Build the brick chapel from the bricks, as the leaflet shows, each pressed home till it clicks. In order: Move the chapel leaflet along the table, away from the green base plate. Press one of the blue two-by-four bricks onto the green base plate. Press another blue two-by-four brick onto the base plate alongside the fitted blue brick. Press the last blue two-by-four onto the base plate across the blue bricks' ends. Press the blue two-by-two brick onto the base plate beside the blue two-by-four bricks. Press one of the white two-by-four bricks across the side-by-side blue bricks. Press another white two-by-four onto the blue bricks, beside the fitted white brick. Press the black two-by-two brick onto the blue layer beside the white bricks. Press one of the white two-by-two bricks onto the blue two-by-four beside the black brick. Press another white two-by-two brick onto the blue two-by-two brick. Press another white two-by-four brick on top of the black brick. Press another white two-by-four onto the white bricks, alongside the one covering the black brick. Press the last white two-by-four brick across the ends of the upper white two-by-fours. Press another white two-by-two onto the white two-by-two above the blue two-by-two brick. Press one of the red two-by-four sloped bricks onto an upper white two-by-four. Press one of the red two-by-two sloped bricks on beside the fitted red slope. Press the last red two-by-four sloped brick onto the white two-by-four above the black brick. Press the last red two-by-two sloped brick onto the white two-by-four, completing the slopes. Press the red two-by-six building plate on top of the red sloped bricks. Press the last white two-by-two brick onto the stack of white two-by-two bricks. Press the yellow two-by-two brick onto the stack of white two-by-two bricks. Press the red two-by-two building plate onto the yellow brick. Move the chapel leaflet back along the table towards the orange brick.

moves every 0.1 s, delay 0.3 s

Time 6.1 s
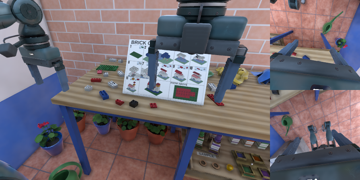C531 R523541304500600500593500463110e583499261 L430562347500600500408500538110e387517287 E522531

hold
R500499500 L500499500
R500495500e500495500 L500495500e500495500
R500490500e500490500 L500490500e500490500
R500486500e500485500 L500486500e500485500
R500482500e500482500 L500482500e500482500
R500478500e499479500 L500478500e500479500
R500475500e499478500 L500474500e501477500
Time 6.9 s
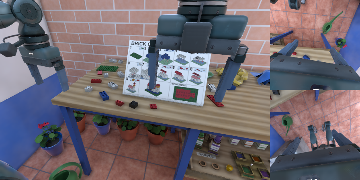C531 R523541304500600500593500463110e583499261 L430561347500600500408500538110e387517287 E522531

R500475500e499478500 L500475500e501477500
R500477500e499479500 L500477500e501478500
R500481500e500480500 L500481500e500480500
R500481500e500480500 L500481500e500480500
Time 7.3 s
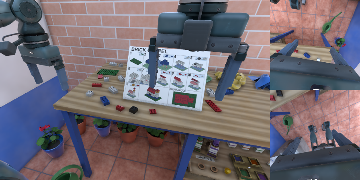C531 R523540304500600500593500463110e583498261 L430560347500600500408500538110e387516287 E522531

R500480500e500480500 L500480500e500480500
R500480500e500480500 L500480500e500480500
R500481499e500480500 L500482500e499481500
R500480500e500480500 L500481500e500480500
